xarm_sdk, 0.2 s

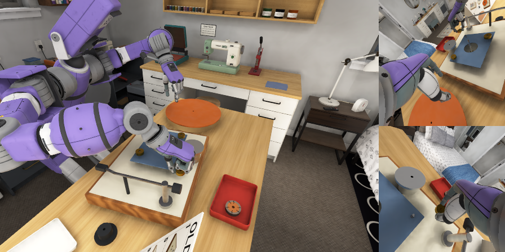R 624 -251 977, 0 0 -100, 96 27 0, 11, tips 15 28 124, 15 65 125, 6 44 67, -10 41 59. L 485 79 1050, 0 0 -100, -81 58 0, 32, tips 16 -14 124, 15 -79 126, 6 -44 74, -10 -40 66. Base. Camera 741 -649 1423, -19 80 -56, 97 25 3
right.set_servo_cartesian([623.9, -250.8, 976.9, -179.9, 0.0, 105.6])
right.set_gripper_position(100)
right.move_thumb(15.2, 28.0, 124.2)
right.move_index(15.4, 64.9, 125.0)
right.move_middle(6.2, 43.6, 67.2)
right.move_ring(-10.2, 41.0, 59.1)
left.set_servo_cartesian([485.4, 79.4, 1050.1, -179.9, 0.0, -125.4])
left.set_gripper_position(288)
left.move_thumb(15.5, -13.7, 124.5)
left.move_index(15.5, -78.9, 125.7)
left.move_middle(6.0, -43.5, 74.0)
left.move_ring(-9.9, -40.0, 65.8)
base.move(0.0, 0.0, 0.0)

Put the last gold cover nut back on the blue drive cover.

right.set_servo_cartesian([602.0, -235.0, 987.8, -179.9, 0.0, 109.3])
right.set_gripper_position(0)
right.move_thumb(16.0, 39.0, 121.5)
right.move_index(16.7, 55.1, 122.2)
right.move_middle(6.1, 43.6, 64.7)
right.move_ring(-10.2, 41.7, 56.7)
left.set_servo_cartesian([485.7, 79.0, 1052.0, -179.9, 0.1, -125.2])
left.move_thumb(16.2, -13.8, 124.4)
left.move_index(15.5, -78.7, 125.7)
left.move_middle(5.8, -43.6, 73.7)
left.move_ring(-9.9, -40.2, 65.5)
